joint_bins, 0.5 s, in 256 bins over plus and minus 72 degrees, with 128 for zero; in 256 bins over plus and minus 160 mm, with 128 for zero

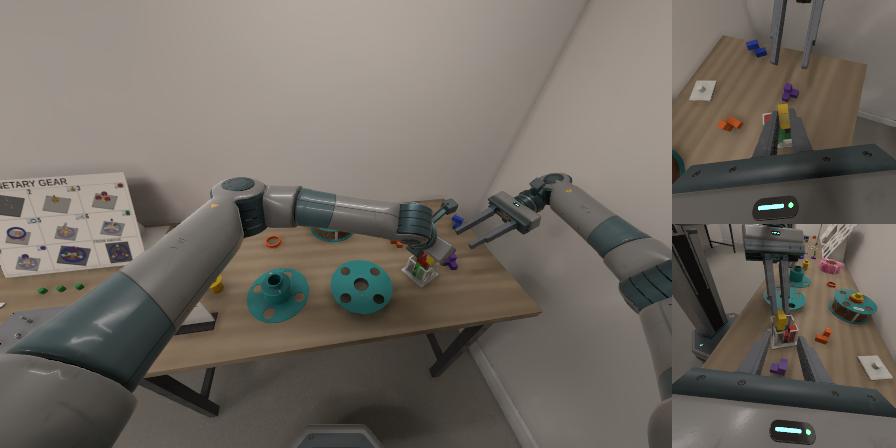R joints 63 52 -55 56 -52 105 -98, 614 -390 134, -22 83 -51, 97 26 0, 50. L joints 83 -3 -94 97 -129 61 55, 569 -286 116, 38 -52 -77, -81 -59 0, 19. Torso joints 674. Base. Head 0 41. Camera 140 -3 606, 75 0 -66, 0 -100 0

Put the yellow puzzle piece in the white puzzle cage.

128 128 128 128 128 128 128 99 127 128 128 128 128 128 128 27 128 128 128 128 128 128
